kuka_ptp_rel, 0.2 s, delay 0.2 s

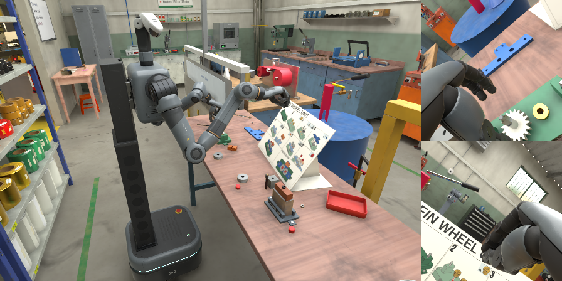R joints 11 22 2 126 -4 -63 24, 609 -338 1117, 63 -14 -77, 75 -16 64, 0, tips 16 42 123, 24 53 125, 6 50 124, -13 41 61. L joints 3 12 -42 131 -14 -96 36, 439 61 932, 1 1 -100, -100 8 -1, 67, tips 17 -5 123, 27 -88 125, 6 -88 125, -13 -40 67. Torso joints 674. Base. Camera -116 -1242 1485, 32 84 -44, 93 -37 -3

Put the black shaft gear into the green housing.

L: PTP_REL {A1 -0.01, A2 1.22, A3 4.44, A4 1.97, A5 3.83, A6 -0.46, A7 -3.35}
L: GRIP(73.1)
